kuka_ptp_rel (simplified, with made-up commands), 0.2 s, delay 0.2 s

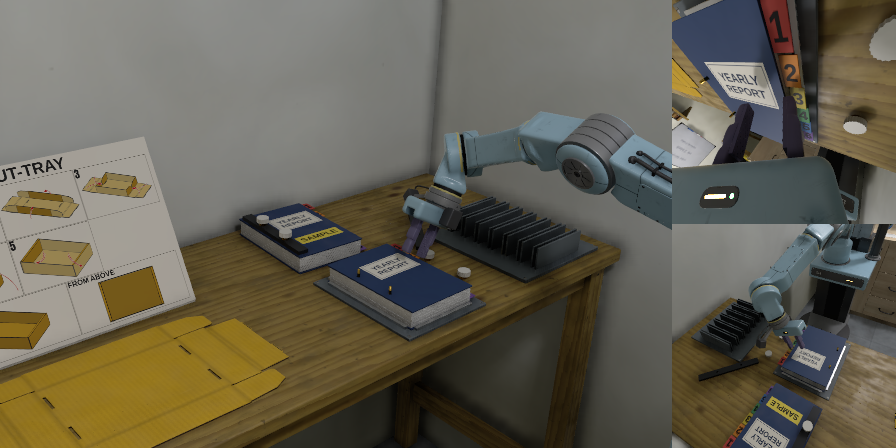R joints -8 71 -27 48 31 90 130, 760 75 857, 0 48 -88, 0 -88 -48, 36. Torso joints 515. Base. Camera -179 1120 1531, 68 -60 -41, -65 -76 3

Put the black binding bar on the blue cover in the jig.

PTP_REL {A1 -1.85, A2 -1.42, A3 -4.30, A4 0.82, A5 0.48, A6 -5.96, A7 5.51}
GRIP(39.0)
